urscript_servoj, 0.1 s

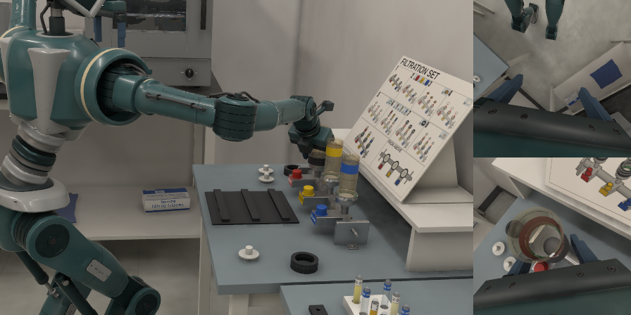R joints 79 80 -86 94 -97 46 8, 543 -462 870, 61 9 -79, 14 -99 0, 70. L joints 144 48 -103 115 -46 101 -113, 308 185 1120, 0 0 -100, 0 100 0, 110. Torso joints 306. Base. Camera -724 -1324 1391, 69 64 -33, 69 -72 5
servoj([1.3756, 1.3963, -1.4930, 1.6333, -1.6947, 0.8041, 0.1355]) # right
rq_move(93) # right
servoj([2.5212, 0.8458, -1.7965, 2.0144, -0.7975, 1.7589, -1.9703]) # left
rq_move(0) # left
set_torso([0.306])
set_base([0.000, 0.000, 0.0000])

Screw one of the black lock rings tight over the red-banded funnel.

rq_move(132) # right
set_base([0.000, 0.000, -0.0002])
